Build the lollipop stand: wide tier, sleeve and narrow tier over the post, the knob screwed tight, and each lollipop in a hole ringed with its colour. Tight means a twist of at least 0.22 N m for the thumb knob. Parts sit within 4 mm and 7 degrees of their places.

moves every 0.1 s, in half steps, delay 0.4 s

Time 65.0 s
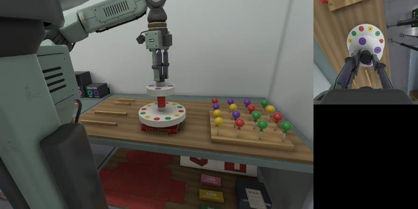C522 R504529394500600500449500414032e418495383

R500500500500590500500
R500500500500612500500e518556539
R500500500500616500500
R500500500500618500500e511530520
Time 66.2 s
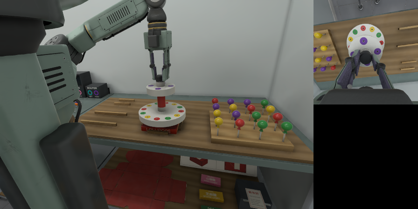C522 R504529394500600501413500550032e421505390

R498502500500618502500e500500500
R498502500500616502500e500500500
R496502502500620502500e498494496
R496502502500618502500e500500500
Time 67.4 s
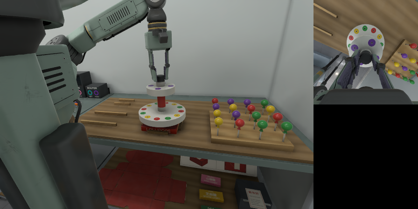C522 R504530394500600500599500510032e421505390

R500502504502610502500e506512508
R500502502502572502500
R500502502502528500510
hold
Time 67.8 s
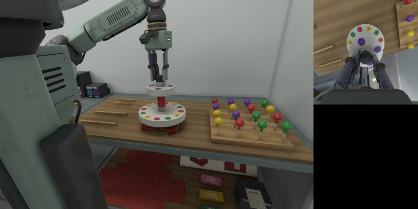C522 R504530394500600500575500434032e421506391

R500500502
R500500500500500502500
R500500500500492502500
R500500500500454500500
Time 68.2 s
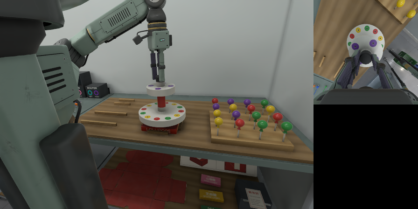C522 R504530394500600500531500405033e422508392

R500498500500412498500e481454471
R500498500500388498500
R500500500500382500500
R500500500500380500500e491472480
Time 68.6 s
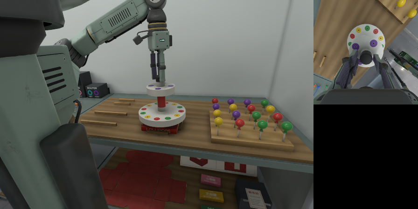C522 R504530394499600500533500406042e423508392

R500500500500384498500e498498498
R500500500500384498500e500508504
R500500500500384500500e498496496
R500500500500384500500e500494496
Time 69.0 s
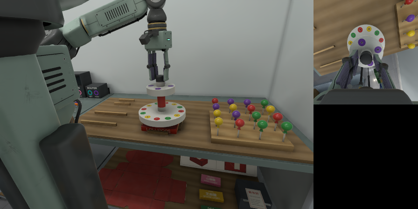C522 R504530394500600500587500451042e419498385

R500500500500382500500e498498498
R500502500500384498500e498500500
R500500500500382498500e498498498
R500500500500384500500e500502502
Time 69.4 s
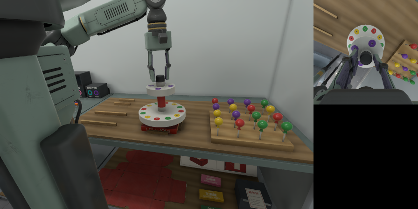C522 R504530394500600500595500530042e418497385

R500500500500382500500e502504504
R500500500500384500500e502500500
R500500500500382500500e500498498
R500500500500382500500e500502500
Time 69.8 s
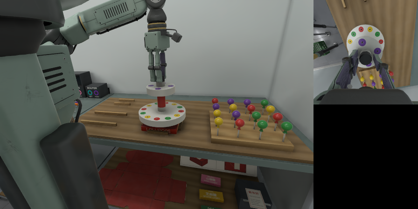C522 R504530394500600500542499591042e418496384

R500500500500382500500e502504504
R500500500500382500500e500500500
R500500500500384500500e500496498
R500500500502382500500e500502502
